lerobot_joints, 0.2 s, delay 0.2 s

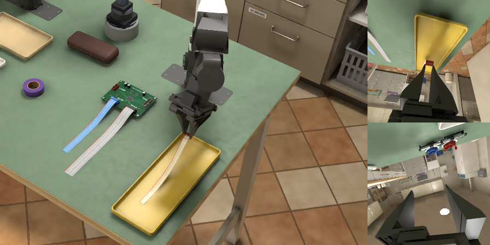R joints -9 -47 159 -4 76 0, 353 -304 134, 95 10 -30, -8 99 8, 75. L joints -32 -15 125 45 74 -28, 305 418 97, 50 -2 -87, 1 100 -2, 16. Camera 1180 862 1148, -61 -32 -72, -53 84 8
{"right_j1.pos": -9.2, "right_j2.pos": -47.4, "right_j3.pos": 159.1, "right_j4.pos": -4.0, "right_j5.pos": 75.5, "right_j6.pos": 0.1, "right_grip.pos": 100, "left_j1.pos": -31.6, "left_j2.pos": -15.4, "left_j3.pos": 125.1, "left_j4.pos": 44.8, "left_j5.pos": 73.9, "left_j6.pos": -28.0, "left_grip.pos": 21}

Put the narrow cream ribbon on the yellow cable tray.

{"right_j1.pos": -9.2, "right_j2.pos": -47.4, "right_j3.pos": 159.1, "right_j4.pos": -4.0, "right_j5.pos": 75.5, "right_j6.pos": 0.1, "right_grip.pos": 100, "left_j1.pos": -33.6, "left_j2.pos": -16.1, "left_j3.pos": 136.8, "left_j4.pos": 34.0, "left_j5.pos": 73.0, "left_j6.pos": -29.8, "left_grip.pos": 8}
